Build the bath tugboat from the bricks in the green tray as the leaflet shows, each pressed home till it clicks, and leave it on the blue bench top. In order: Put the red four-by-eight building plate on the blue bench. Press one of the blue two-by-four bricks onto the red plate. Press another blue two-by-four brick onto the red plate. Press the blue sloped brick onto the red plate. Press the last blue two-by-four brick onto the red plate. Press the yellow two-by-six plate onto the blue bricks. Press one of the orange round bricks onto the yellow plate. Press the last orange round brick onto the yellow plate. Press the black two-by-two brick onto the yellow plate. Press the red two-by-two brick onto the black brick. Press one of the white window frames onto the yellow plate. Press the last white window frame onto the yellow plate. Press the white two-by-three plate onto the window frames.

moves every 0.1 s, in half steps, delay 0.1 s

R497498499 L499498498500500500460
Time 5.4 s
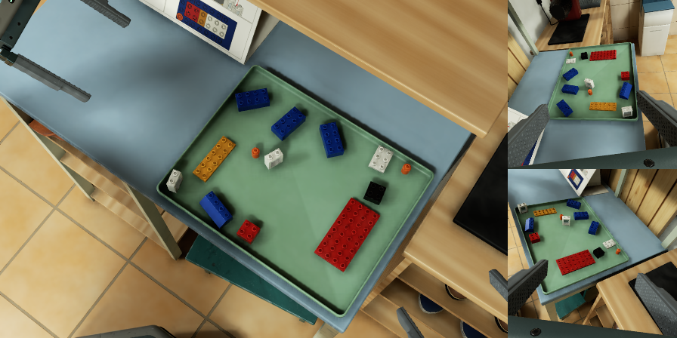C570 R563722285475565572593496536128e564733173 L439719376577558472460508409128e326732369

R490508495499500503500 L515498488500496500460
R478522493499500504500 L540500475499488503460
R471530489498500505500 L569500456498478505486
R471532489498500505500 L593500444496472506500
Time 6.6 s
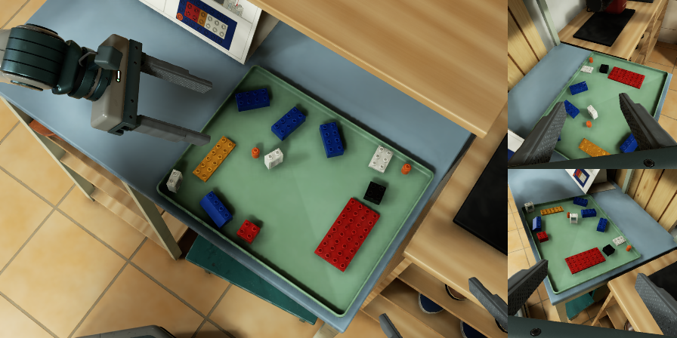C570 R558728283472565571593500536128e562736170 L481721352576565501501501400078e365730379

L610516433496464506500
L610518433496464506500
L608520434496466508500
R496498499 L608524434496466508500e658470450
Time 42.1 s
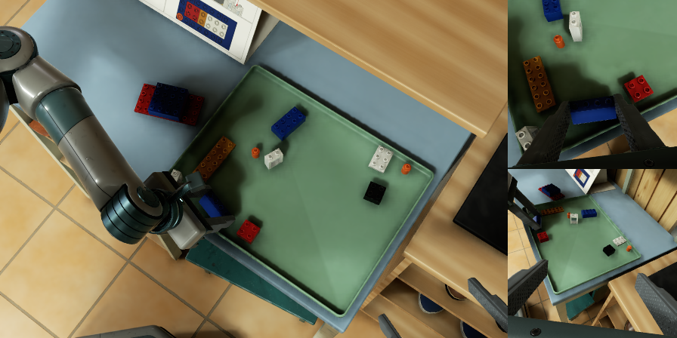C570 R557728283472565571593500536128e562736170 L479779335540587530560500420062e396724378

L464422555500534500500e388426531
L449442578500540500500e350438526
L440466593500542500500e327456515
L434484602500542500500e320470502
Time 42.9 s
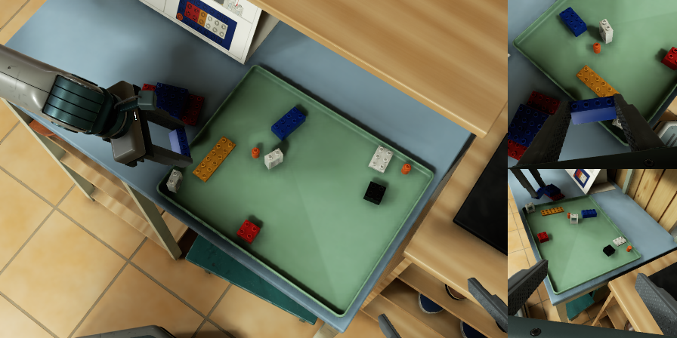C570 R557728283472565571593500536128e562736170 L462767362548587510520500402062e351709382

L432498607502542499500
L431502605502542499500
L434510600502540499500
L439522592502538499500
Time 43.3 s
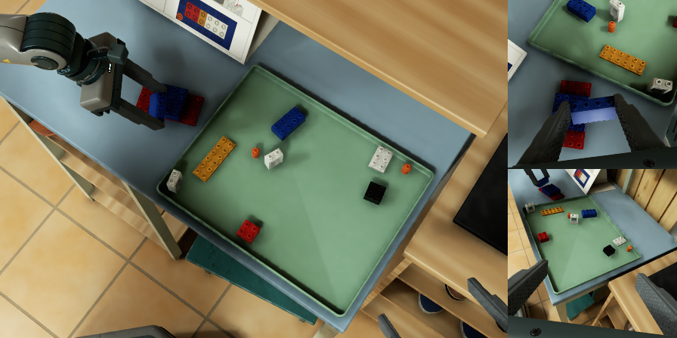C570 R557728283472565571593500536128e562736170 L451767381550587497495500400062e334707377

L451538571502534499500
L467552546502526499500
L483554523502518499500
L492548507e507514502
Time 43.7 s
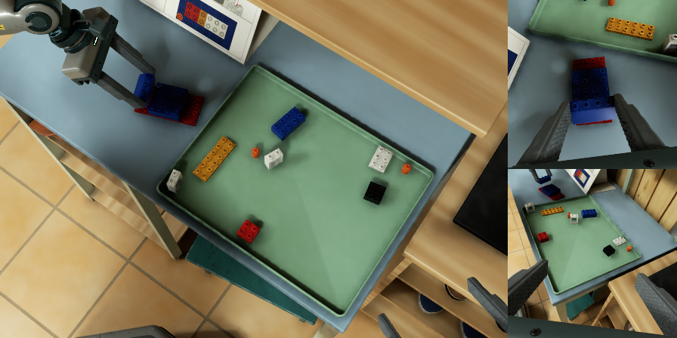C570 R557728283472565571593500536128e562736170 L443774392549586488477500403062e329709375

L496532501
L497516499
hold
hold
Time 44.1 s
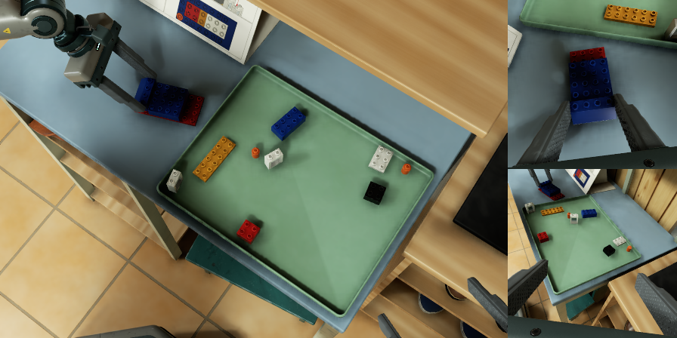C570 R557728283472565571593500536128e562736170 L443779393549586488474501403062e329711375

hold
L501500497
L501502497500502500500
L501502497
hold
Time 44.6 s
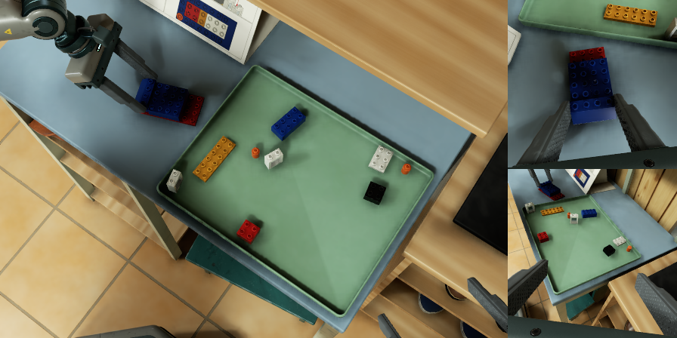C570 R557728283472565571593500536128e562736170 L443780393549586487474501403062e330711375

L499500498
L499502498
L499506498
L497506499
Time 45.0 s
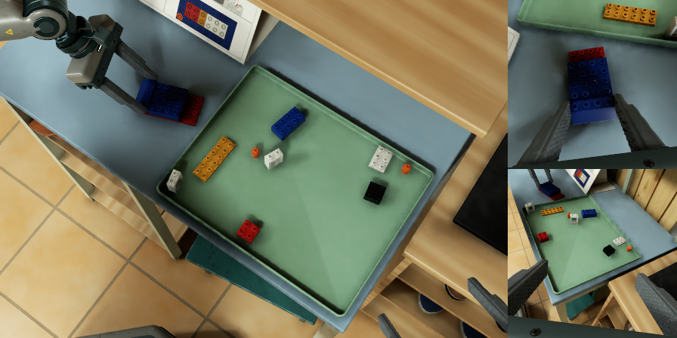C570 R557728283472565571593500536128e562736170 L443780393549586487474500404062e330712375

L497504499
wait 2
L497508499
L497514499499500498500
L497520499
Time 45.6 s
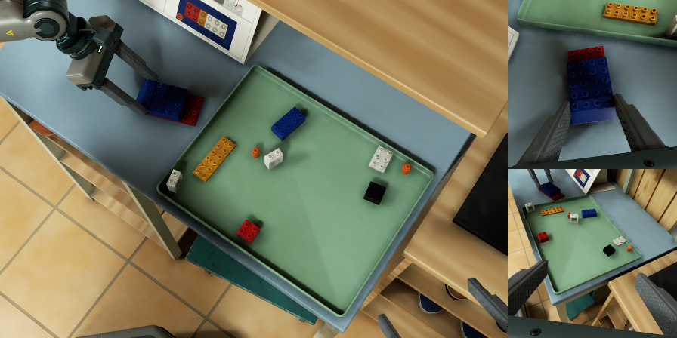C570 R557728283472565571593500536128e562736170 L443781393549586487474501404062e330712375

L497528499
L499532498499500503500
L499536498499500504500
hold
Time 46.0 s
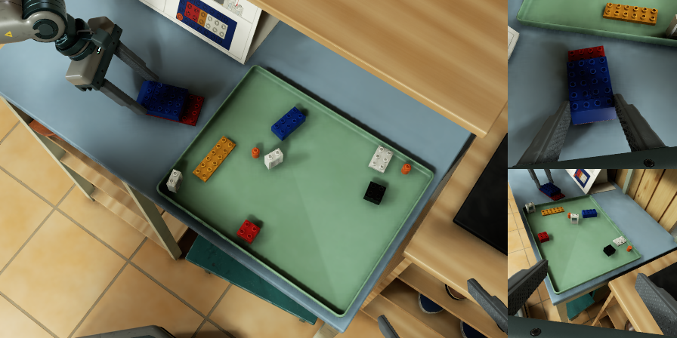C570 R557728283472565571593500536128e562736170 L443782393550585487474500404062e330713375

hold
L497522499
L497512499
L497506499501500502500
L497500499
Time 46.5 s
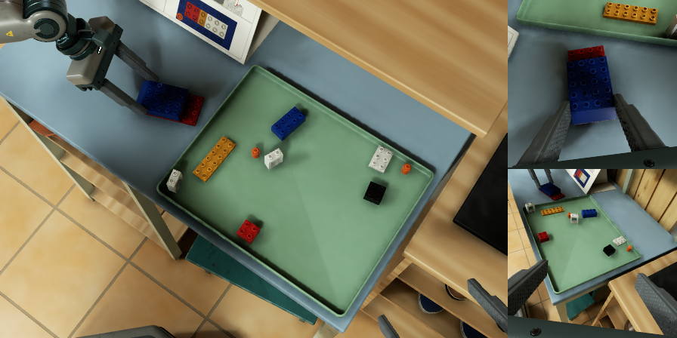C570 R557728283472565571593500536128e562736170 L443782393550586487474500404062e330713375

L497498499
hold
hold
hold
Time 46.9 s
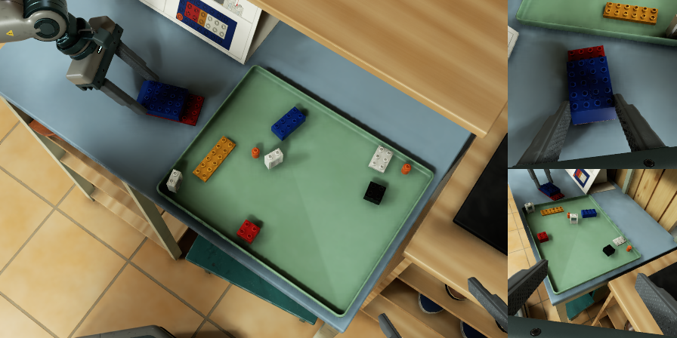C570 R557728283472565571593500536128e562736170 L443782393550586486473500404062e330713375

hold
L499500498
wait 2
L499500496500500500510
L499500496500500500506
